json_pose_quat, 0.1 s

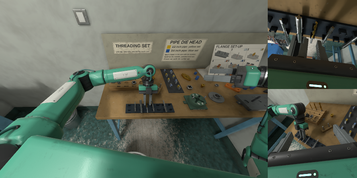R 493 -269 1170, 49 77 -41, 77 -60 -22, 110. L 469 -24 923, -49 -10 -86, 17 -98 1, 22. Base. Head 9 47. Camera 134 11 1411, 67 11 -74, 16 -99 0
{"right": {"position": [0.493, -0.269, 1.170], "rotation": [0.318, -0.781, -0.312, -0.438], "gripper": 0.110}, "left": {"position": [0.469, -0.024, 0.923], "rotation": [0.028, 0.962, 0.082, -0.260], "gripper": 0.022}, "base": [0.000, 0.000, 0.000], "head": [0.157, 0.822]}

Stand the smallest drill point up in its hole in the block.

{"right": {"rotation": [0.317, -0.780, -0.312, -0.439]}, "left": {"position": [0.469, -0.024, 0.922], "rotation": [0.028, 0.962, 0.082, -0.258]}}
